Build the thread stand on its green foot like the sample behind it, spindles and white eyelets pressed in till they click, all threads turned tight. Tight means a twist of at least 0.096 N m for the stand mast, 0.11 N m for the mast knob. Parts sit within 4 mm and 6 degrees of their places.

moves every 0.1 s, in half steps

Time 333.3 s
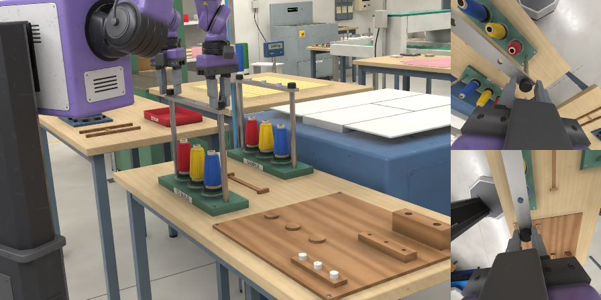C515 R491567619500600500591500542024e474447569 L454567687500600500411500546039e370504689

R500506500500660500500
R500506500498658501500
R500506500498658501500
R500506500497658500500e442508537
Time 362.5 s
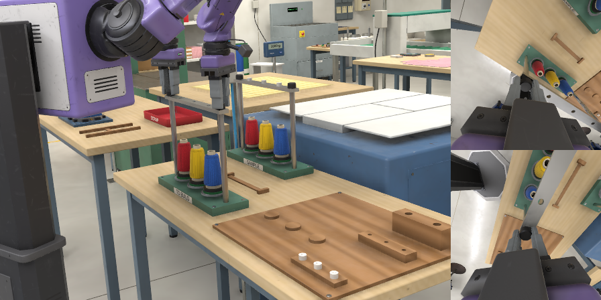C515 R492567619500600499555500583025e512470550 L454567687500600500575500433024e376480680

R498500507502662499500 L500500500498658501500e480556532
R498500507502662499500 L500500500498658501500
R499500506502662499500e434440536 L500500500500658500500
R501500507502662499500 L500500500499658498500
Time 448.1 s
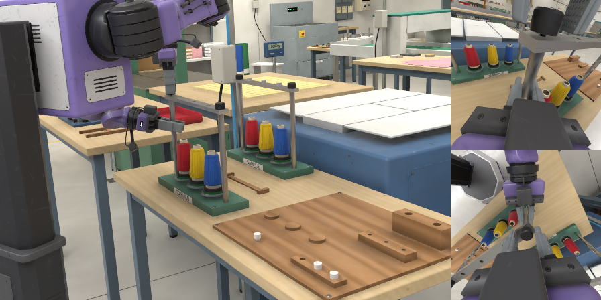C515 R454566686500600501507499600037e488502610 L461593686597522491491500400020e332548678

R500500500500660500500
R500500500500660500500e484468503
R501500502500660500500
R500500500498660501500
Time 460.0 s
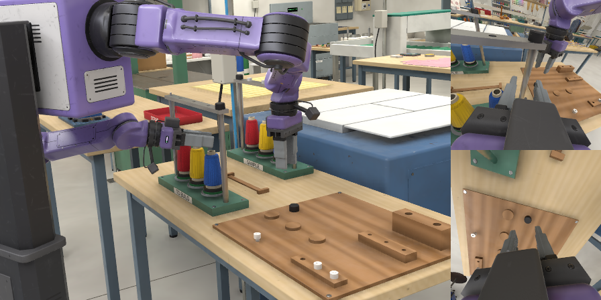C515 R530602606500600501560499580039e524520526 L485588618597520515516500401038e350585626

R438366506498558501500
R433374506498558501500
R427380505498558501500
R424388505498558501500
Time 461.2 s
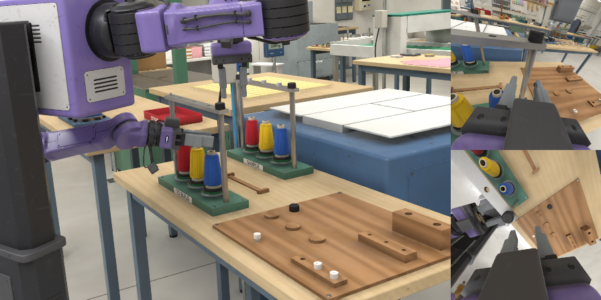C515 R499559612500600500600500504039e525509532 L485588618597520515516500401038e350585626

R456482538498558501500
R464494535500558500500
R471506531500558500500e504492543
R479516525500554500500
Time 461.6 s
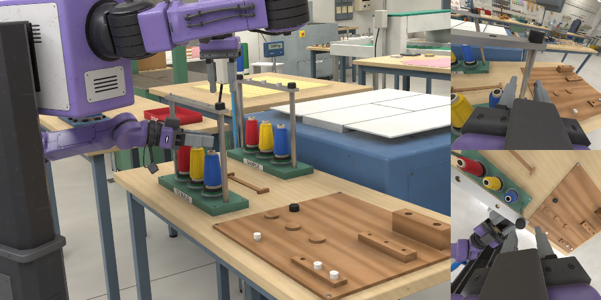C515 R493557617500600499597500475039e526505540 L485588618597520515516500401038e350585626

R488520517501546502500
R493518511501534502500
hold
hold
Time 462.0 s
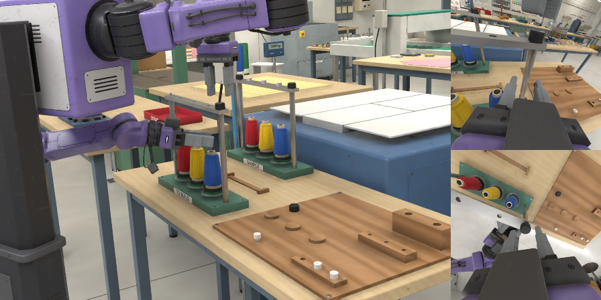C515 R492560619500600500590500456039e526506543 L485588618597520515516500401038e350585626

hold
hold
hold
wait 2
R499514498 L521502504
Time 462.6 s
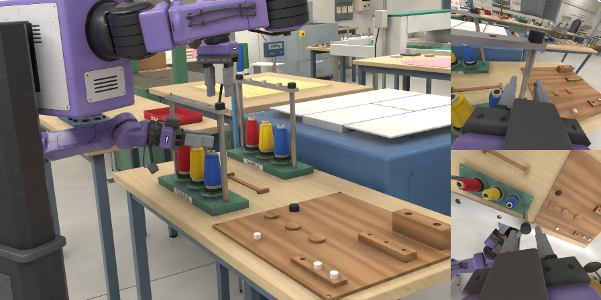C515 R492560619500600500589500455039e526506543 L485588618597520515516500401038e350585626

R497526497 L543504506
R497540497500500497500 L567506510
R499544498 L576508511e572498500
R499534498 L567514510e563496495
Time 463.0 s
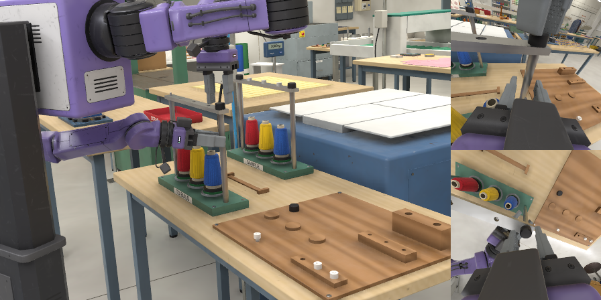C515 R492565619501600500589499455039e526507543 L494589619597520515516500401038e357585627

R499520498500500500500 L550516508
L529512504
hold
hold
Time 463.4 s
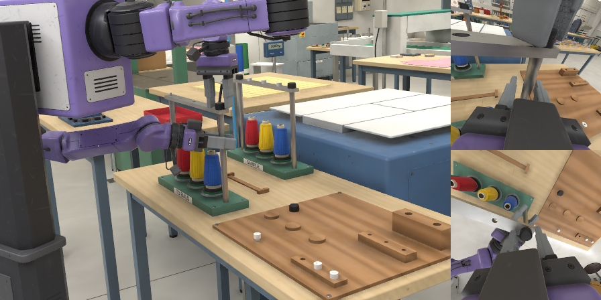C515 R491567619500600500589500455039e527508543 L499591620597520515516500401038e363585626

L502502499500500500462
L500500500
L500500500
hold
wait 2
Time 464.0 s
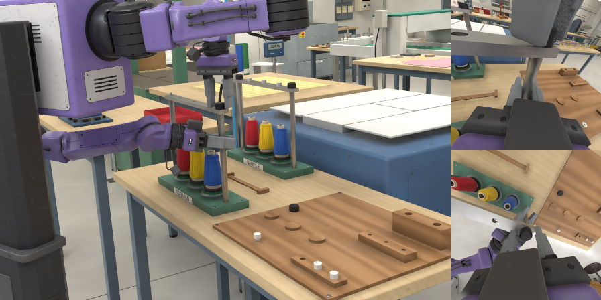C515 R491567619500600500589500455039e527508543 L499591620597520515515500401020e363585626

R498500501500500500461
hold
hold
hold
R501500502500476500500
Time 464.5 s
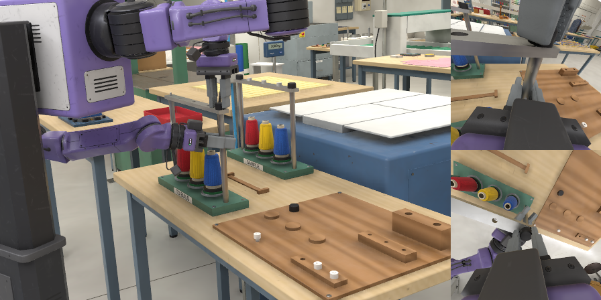C515 R491567619500600500589500455025e527508543 L499591620597520515515500401020e363585626

R501500502500432500500e502514496
R501500502500388500500
R500500500500358500500
R500500500500346500500e502524499
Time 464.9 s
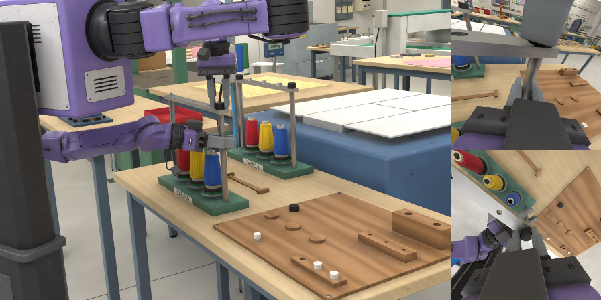C515 R491567619500600500600500494025e527510543 L499591620597520515516500401020e363585626

R500500500500340500500
R500500500500338500500
R500500500500338500500e497522500
R500500500500338500500
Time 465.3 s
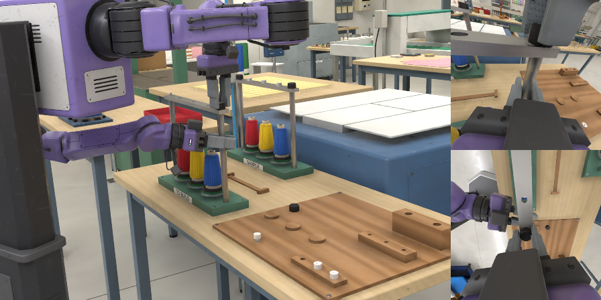C515 R491567619500600500574500567025e527513543 L499591620597520515516500401020e363585626

R500500500500338500500e500526497
R500500500500340500500
R500500500500340500500
R500500500502340499500e497526503
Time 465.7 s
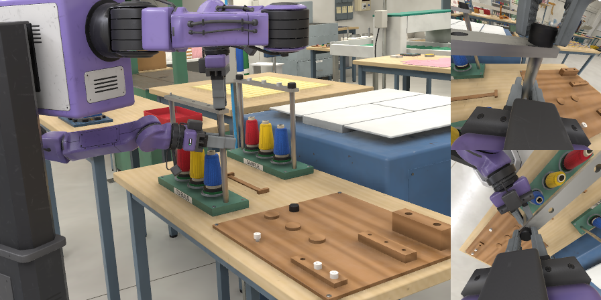C515 R491567619499600500501500600024e527516543 L499591620597520515516500401020e363585626

R500500500500340500500
R500500500500340500500
R500500500500340500500e498522501
R499500498500340500500
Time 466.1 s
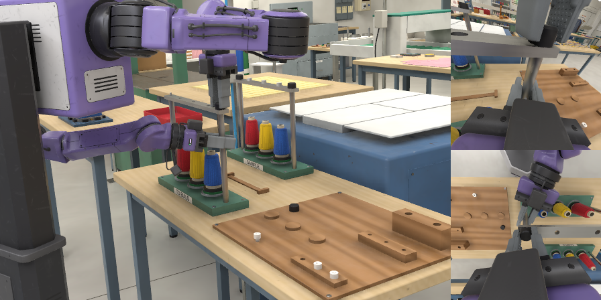C515 R491567619499600500428500570024e526519543 L499591620597520515516500401020e363584626

R499500498500340500500e497526503
R499500498500340500500
R500500500500340500500e497528500
R500500500500340500500
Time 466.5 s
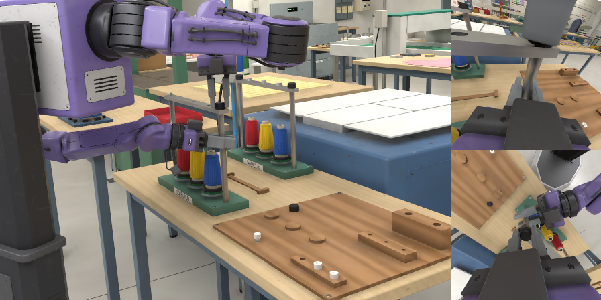C515 R491567619500600500400500496024e526523543 L499591620597520515515500401020e363585626

R500500500500340500500e496532501
R500500500500366500500
R500500500500408500500
hold
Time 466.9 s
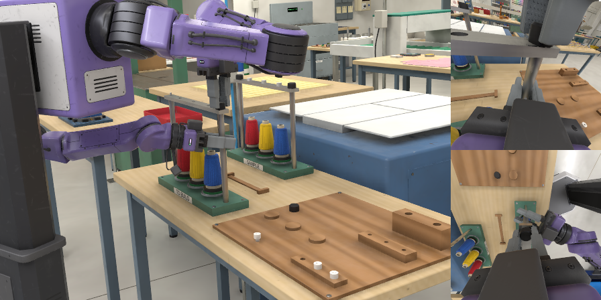C515 R491567619500600500428500431024e525527544 L499591620597520515515500401020e363585626

hold
hold
hold
hold
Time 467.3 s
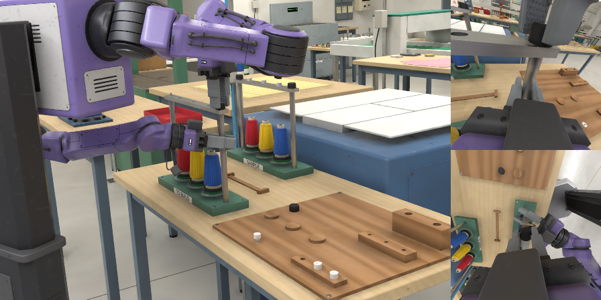C515 R491567619500600500434500425024e525527544 L499591620597520515515500401020e363585626

R500500500500500500513
hold
hold
hold
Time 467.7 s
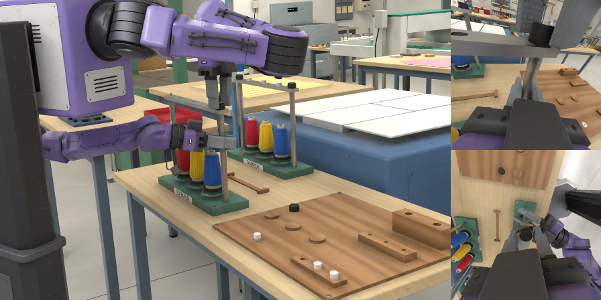C515 R491567619500600500434500425037e525527544 L499591620597520515515500401020e363585626

R500500500500524500500
R500500500500566500500
R500500500500608500500e503482497
R500500500500636500500
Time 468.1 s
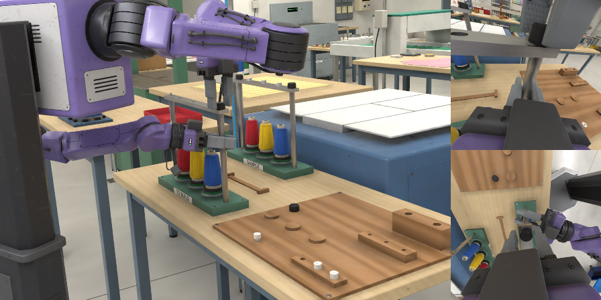C515 R491567619500600500414500449037e526526544 L499591620597520515515500401020e363585626

R500500500500648500500
R500500500500654500500e503476497
R498500501500654500500
R498500501500656500500
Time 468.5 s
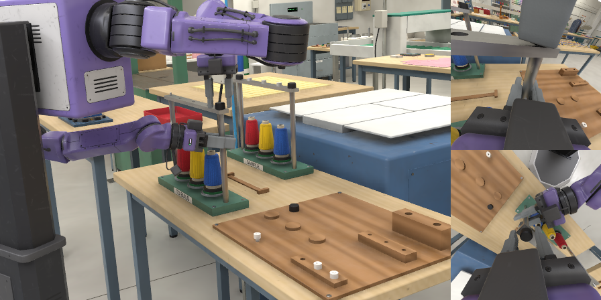C515 R491567619500600500403500524037e526522543 L499591620597520515515500401020e363585626

R500500500500656500500e502478499
R500500500500656500500
R500500500500656500500
R500500500500656500500e502480496
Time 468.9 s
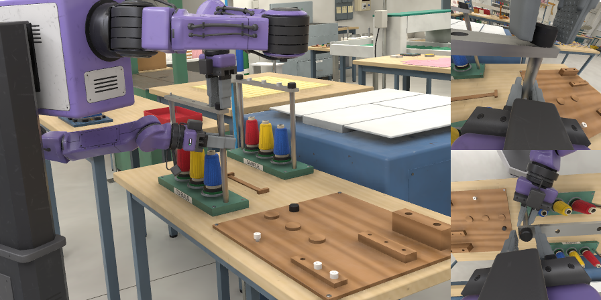C515 R491567619500600500449500586037e526518543 L499591620597520515515500401020e363585626

R500500500500656500500
R500500500500656500500
R500498500500656500500e500484500
R498498501500656500500
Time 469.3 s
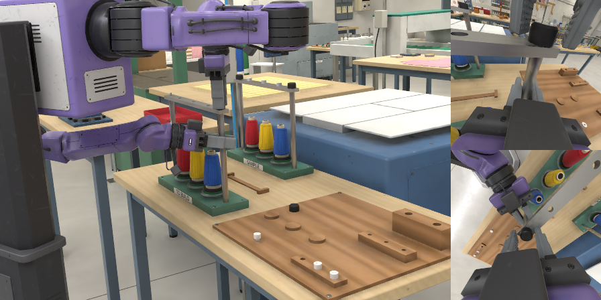C515 R491567619500600500525500597037e527515542 L499591620597520515515500401020e363585626

R498500501500656500500
R500500503500656500500
R501500502500656500500e500482503
R501500502500656500500
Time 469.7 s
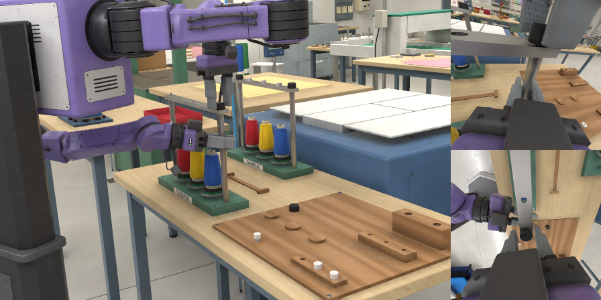C515 R491567619500600500587500550037e527512543 L499591620597520515515500401020e363584626

R500500500500656500500
R500500500500656500500e500482500
R500500500500656500500
R500500500500656500500
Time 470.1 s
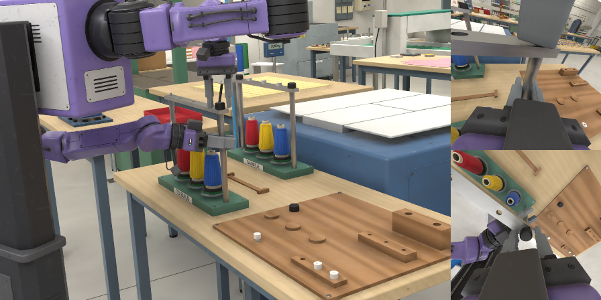C515 R491567619500600500596500474037e527509543 L499591620597520515515500401020e363585626

R500500500500656500500e498482504
R500498500500656500500
R500500500500656500500
R500500500500656500500e499480498
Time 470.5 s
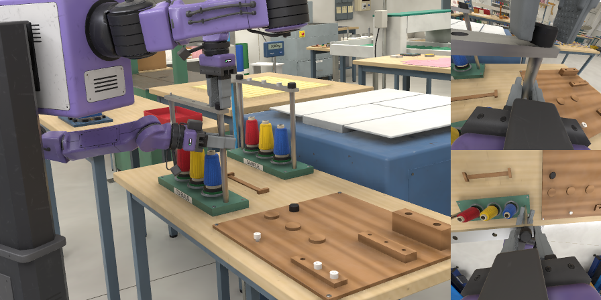C515 R491567619500600500549499413037e526506543 L499591620597520515515500401020e363584626

R498500501500632500500
R498500501500590500500
hold
hold
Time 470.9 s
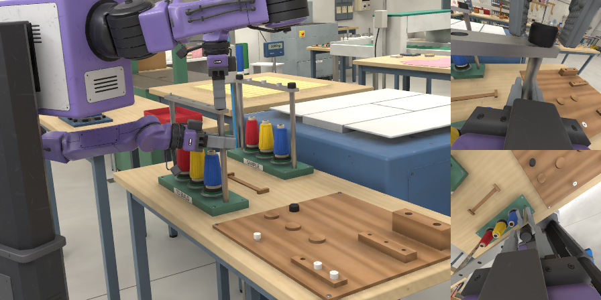C515 R491567619500600499503499400037e526504543 L499591620597520515515500401020e363585626

R500500500500506500463
hold
hold
hold
R500498500502476499500
